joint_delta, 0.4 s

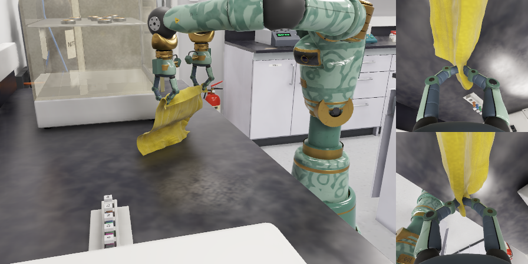R joints 95 -1 -92 78 92 -88 110, 384 108 139, 0 0 -100, 86 -50 0, 0, tips 0 -6 94, 0 4 94. L joints 105 48 -108 80 99 -82 0, 468 253 139, 0 0 -100, -87 50 0, 0, tips 0 4 93, 0 -6 94. Torso joints 399. Camera 397 1079 355, 0 -94 -33, -100 0 0

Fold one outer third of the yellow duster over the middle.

R445447432553451570612500t500521485i500470472 L473617434642441593530500t500480485i500529475 T498
